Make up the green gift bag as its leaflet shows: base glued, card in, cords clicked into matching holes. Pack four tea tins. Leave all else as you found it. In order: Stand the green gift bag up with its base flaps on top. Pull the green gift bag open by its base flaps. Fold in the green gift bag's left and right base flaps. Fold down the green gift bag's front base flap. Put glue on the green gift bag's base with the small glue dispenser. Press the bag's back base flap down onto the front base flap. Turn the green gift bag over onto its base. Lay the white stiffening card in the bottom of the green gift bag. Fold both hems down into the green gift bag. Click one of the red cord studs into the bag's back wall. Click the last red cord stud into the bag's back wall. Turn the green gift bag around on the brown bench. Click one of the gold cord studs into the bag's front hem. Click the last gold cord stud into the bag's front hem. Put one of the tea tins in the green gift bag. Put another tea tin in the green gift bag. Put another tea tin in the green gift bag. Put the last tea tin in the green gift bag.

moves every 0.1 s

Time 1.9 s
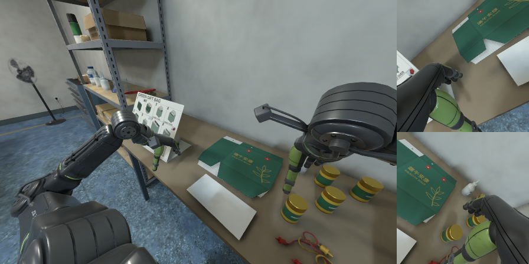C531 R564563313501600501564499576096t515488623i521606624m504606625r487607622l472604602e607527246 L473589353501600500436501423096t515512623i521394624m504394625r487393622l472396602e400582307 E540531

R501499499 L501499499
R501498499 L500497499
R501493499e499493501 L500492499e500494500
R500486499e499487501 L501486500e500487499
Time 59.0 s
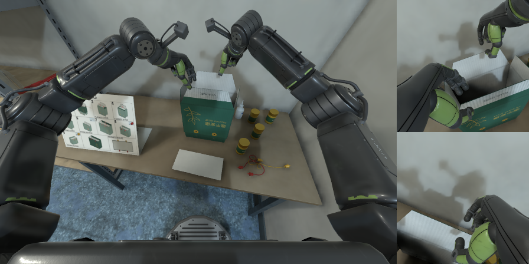C550 R528565399477596515525491596019t517523607i517570607m506543570r490541561l479540555e582550314 L496563371542591499482507402032t515477624i524430625m506431625r490459561l478460555e412552308 E500550

R500478499m500500505r500500503l500500503 L500478499r500500502
R500486499r500500502l500500502 L500486499l500500502
Rm500500502r500500502 Lr500500502
Rr500500502 L500498499t500500501r500500502
Rr500500502l500500501 Lr500500502l500500502
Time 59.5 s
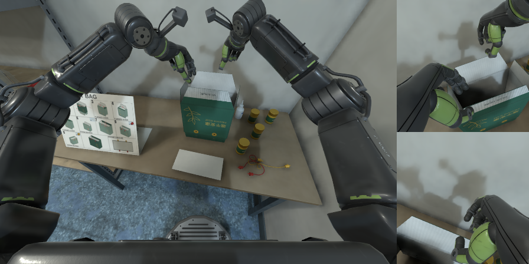C550 R528561399477596515525491597018t517524606i517570607m506543574r490541565l478540558e581547315 L496558371542591499482507402032t515476624i524430625m506430625r490459564l478460557e413549309 E500550

R501498498 Li500501500r500500502
Rr500499501 Lr500500502
Rt500499501i500501502m500500501 Ll501500501
R500499499t500494509i500508511m499501512 Lr500501501
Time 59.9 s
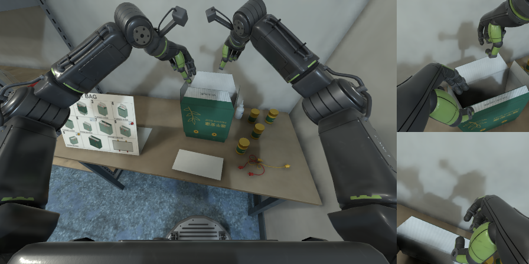C550 R528561399477596515525491596019t517523607i517571609m506543575r490540566l478540559e581547315 L496558371542591499482507402031t515476625i524430625m506430625r490459566l479460559e413549309 E500550

Rt502482517i501521517m499510532 Ll501501501
Rt500472516i503530514m499539547l501499501
Rt500471508i506525505m501559538
Rt497482501i505510500m501553518
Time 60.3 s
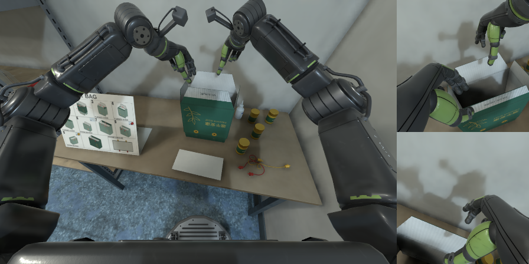C550 R528561399477596515525491596087t518493624i521603625m506588626r490540566l479539560e581547315 L496558371542591499482507402031t515476625i524430625m506430625r490460566l479461560e413549309 E500550

Ri504504499m501526502
Rt498497499m500510499
hold
Rm500503500
hold
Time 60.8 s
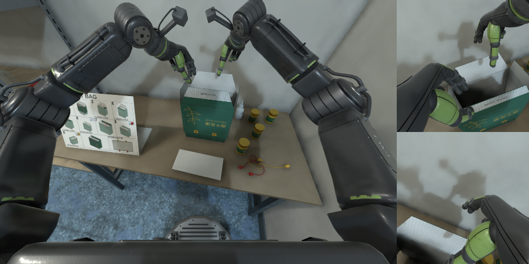C550 R528561399477596515525491596096t515488623i524606624m506606625r490540566l479539560e581547315 L496558371542591499482507402031t515476625i524430625m506430625r490460566l479461560e413549309 E500550

hold
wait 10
Re492511503
hold
Re486517503
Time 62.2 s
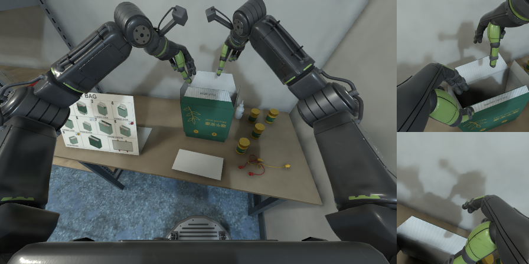C550 R528560399477596515525491596096t515488623i524606624m506606625r490540566l479539560e580550315 L496558371542591499482507402031t515476625i524430625m506430625r490460566l479461560e413549309 E500550

R500498499e483520504
R499500498e483518503
Re487512502
hold
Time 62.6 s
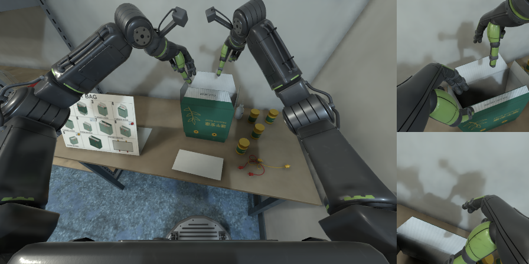C550 R528561399477596515525491596096t515488623i524606624m506606625r490540566l479539560e574558316 L496559371542591499482507402031t515476625i524430625m506430625r490460566l479461560e413549309 E500550

hold
L501498498
hold
hold
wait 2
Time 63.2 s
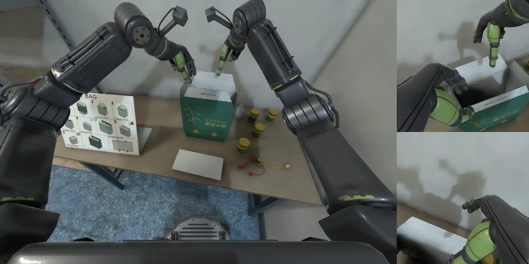C550 R528561399477596515525491596096t515488623i524606624m506606625r490540566l479539560e573558316 L496558371542591499482507402031t515476625i524430625m506430625r490460566l479461560e413549309 E500550

R505499495500499502500t500517501i500485501m500487500 L497500502500500499500
R510499492500499504500 L494500505499500498500
R512500491500499504500t500515501i500487500m500487500 L493500506499500498500
R512500490500499504500t500513500i500489500m500488500 L493500506499501498500
